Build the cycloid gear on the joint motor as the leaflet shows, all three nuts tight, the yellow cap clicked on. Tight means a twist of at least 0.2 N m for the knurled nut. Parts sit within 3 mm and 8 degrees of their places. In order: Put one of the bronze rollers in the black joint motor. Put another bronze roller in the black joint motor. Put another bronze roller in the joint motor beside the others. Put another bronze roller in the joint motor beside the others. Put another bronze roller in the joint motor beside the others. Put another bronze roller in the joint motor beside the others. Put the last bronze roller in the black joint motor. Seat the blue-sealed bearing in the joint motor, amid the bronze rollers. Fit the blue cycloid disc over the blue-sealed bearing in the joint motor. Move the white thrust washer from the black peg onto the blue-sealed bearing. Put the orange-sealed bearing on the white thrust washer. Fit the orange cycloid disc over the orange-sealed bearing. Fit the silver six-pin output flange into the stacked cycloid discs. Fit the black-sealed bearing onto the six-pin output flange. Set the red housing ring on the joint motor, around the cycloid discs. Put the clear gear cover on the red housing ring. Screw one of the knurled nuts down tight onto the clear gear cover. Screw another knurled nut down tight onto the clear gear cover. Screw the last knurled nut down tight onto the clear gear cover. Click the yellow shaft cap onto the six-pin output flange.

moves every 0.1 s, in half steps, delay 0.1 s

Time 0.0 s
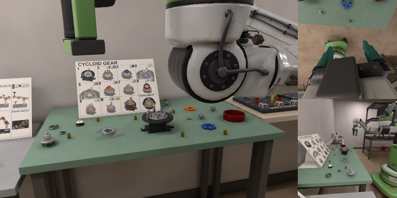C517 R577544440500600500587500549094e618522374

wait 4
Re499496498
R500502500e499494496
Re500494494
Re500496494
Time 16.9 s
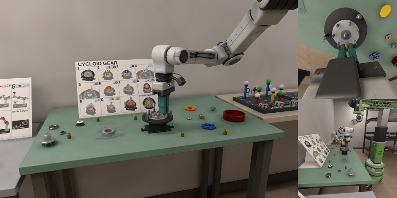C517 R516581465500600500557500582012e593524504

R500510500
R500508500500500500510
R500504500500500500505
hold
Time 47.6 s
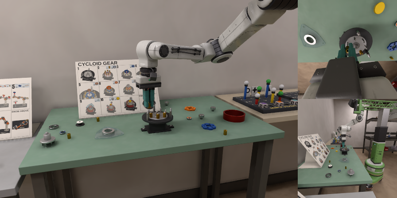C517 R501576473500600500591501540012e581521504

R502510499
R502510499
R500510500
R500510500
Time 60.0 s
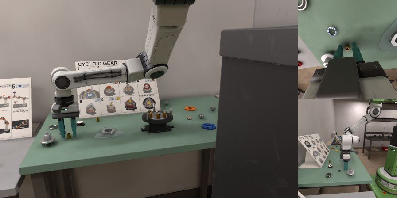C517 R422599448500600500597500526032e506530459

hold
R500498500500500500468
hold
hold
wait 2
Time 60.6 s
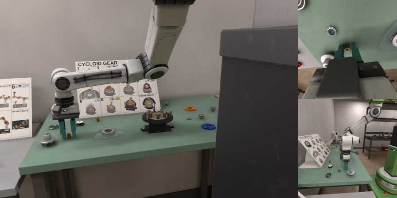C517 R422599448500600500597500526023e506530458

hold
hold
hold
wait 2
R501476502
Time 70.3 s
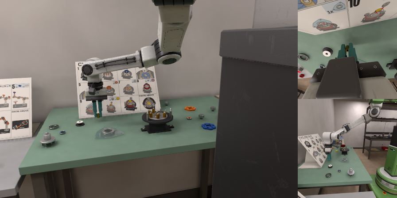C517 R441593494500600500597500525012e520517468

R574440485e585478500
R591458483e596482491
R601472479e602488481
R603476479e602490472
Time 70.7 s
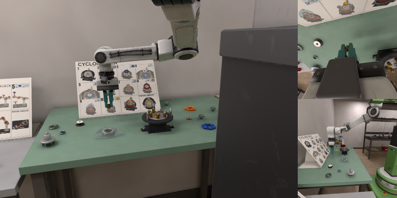C517 R457581491500600500597500525012e536513468

R603478479e599488467
R603478479e598484463
R605478478e595484457
R606478479e594480451
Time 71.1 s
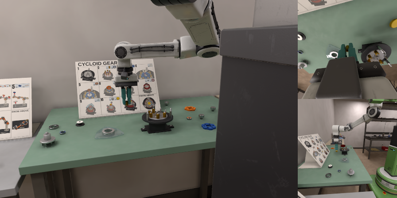C517 R478577486500600500597500525012e557511461

R604476480e589478447
R601478480e586472444
R597478480
R589484482
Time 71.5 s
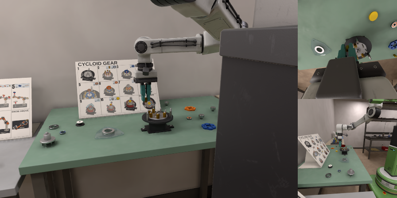C517 R500572482500600500597500525012e577506450

R567500485
R547516489
R525526495500500500500
R511528499
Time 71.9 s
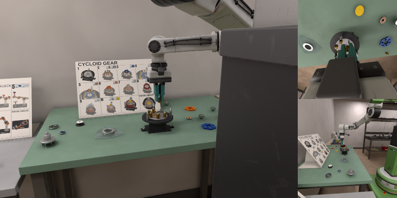C517 R513573479500600500597500525012e587504439

R502518499
hold
R500500500
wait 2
R500504500
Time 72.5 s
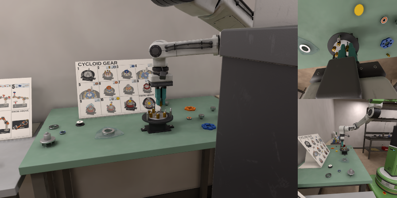C517 R514576479500600500597500525012e588506438

R500506500
R500508500
R500510500
R500512500
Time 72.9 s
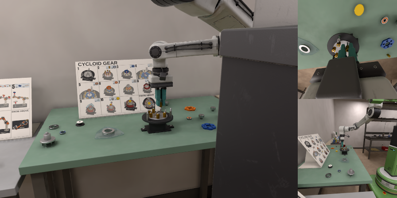C517 R514577479500600500597500525012e588506438

R500510500
R500510500
R500510500
R500510500
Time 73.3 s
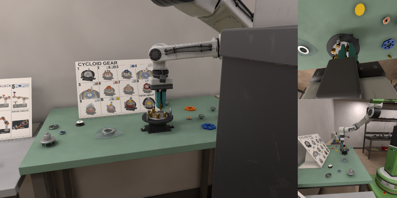C517 R513580479500600500597500525012e587508437

R500510500
R500510500
R500510500
R500510500
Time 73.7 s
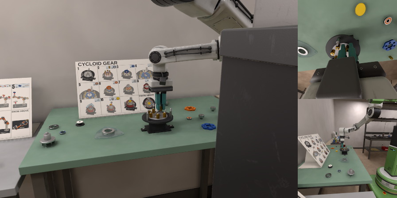C517 R513582479500600500597500525012e587509437

R500510500500500500510
R500506500500500500505
hold
hold
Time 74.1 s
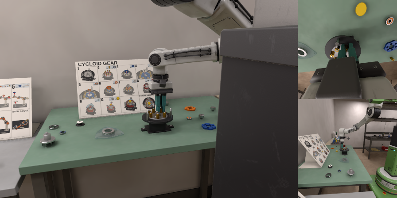C517 R513584479500600500597500525012e586510437

hold
hold
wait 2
R500478500e506482506
R500456500
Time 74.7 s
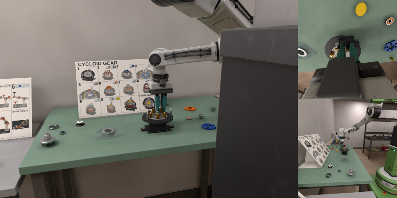C517 R513584479500600500597500525017e586510437

R500440500
R503436498500500500515
R528444489
R556460477
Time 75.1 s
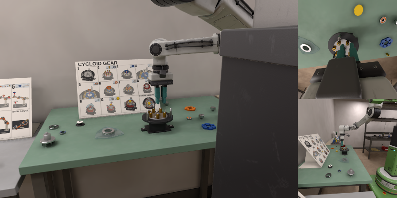C517 R514575479500600500597500525017e589504438

R577488470
R589514466e551484416
R595528465e546484412
R597530464
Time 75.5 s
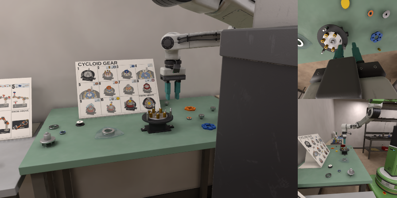C517 R528570473500600500597500525032e598499425

R595530465
R594528463
R594528463
R597528464
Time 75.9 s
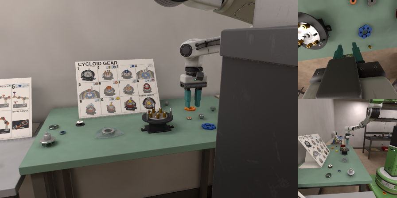C517 R548576466500600500597500525032e606496405

R595528465
R592530464
R582534470e504488447
R567540476e501496465
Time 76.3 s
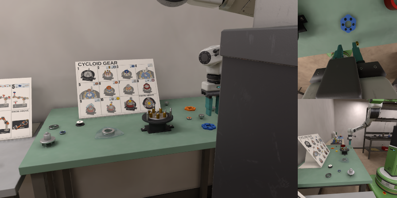C517 R566581459500600500597500525032e609493389

R539540485
R517534493
R503520498
hold
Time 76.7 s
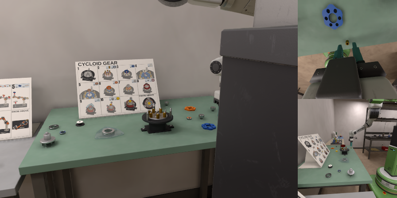C517 R578590455500600500597500525032e608494384

hold
hold
hold
R497518499
R496536498
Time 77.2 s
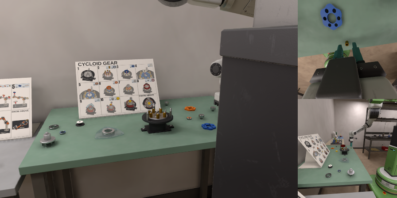C517 R578591455500600500597500525032e608495384

R496542498
R500532500
R500518500
hold
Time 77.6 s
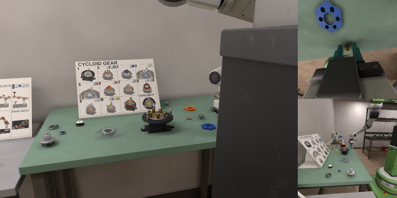C517 R578599454500600500597500525032e607500384

R500500500
R500500500500500500468
hold
hold
hold
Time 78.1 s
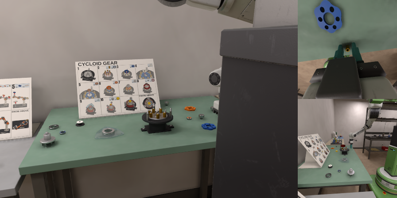C517 R578599454500600500597500525024e607501384

hold
hold
hold
hold
R498476501
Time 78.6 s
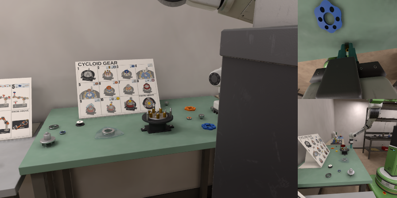C517 R578599454500600500597500525012e607501384

R494452501
R478432506
R457428513
R432438522
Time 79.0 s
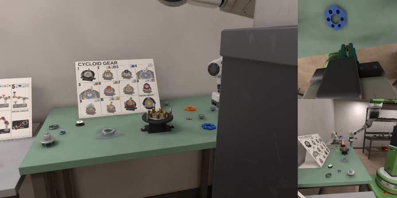C517 R575589455500600500597500525012e608496384

R415456528e499498558
R407466530
R404470529
R402472530
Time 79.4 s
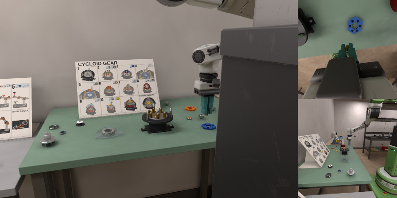C517 R557579461500600500597500525012e608495395

R402474530
R404474529
R404472529
R408474529e462512588
